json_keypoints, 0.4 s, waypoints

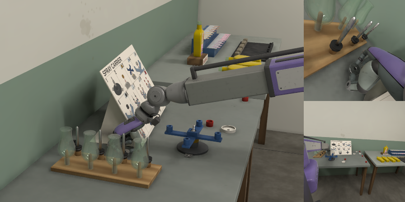R 803 -220 4, 0 0 -100, 100 0 0, 11, tips 17 25 104, 17 70 105, 7 32 75, -8 28 68, -16 31 60. Base. Camera 802 1278 720, -5 -94 -33, -100 5 2
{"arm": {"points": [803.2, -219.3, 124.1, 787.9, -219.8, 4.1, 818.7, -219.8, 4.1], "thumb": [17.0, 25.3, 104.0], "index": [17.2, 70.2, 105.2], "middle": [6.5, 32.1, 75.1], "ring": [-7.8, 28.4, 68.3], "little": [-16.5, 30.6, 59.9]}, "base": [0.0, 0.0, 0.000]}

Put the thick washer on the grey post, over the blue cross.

{"arm": {"points": [800.6, -219.8, 195.6, 790.6, -220.3, 75.6, 810.6, -220.3, 75.6], "thumb": [17.9, 29.0, 102.2], "index": [17.6, 66.6, 104.2], "middle": [6.5, 32.2, 73.1], "ring": [-7.9, 28.6, 65.9], "little": [-16.6, 31.3, 59.5]}}
